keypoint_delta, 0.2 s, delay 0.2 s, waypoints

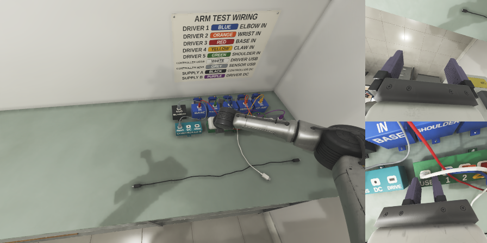R 162 592 438, -5 88 47, 99 0 11, 27. L -386 252 10, 0 100 0, 98 0 17, 94. Base. Head -10 52. Camera 1470, 0 79 62, 100 0 0

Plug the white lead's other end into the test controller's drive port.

R501490494501500501501500500 L500500500 B501500500 E504500
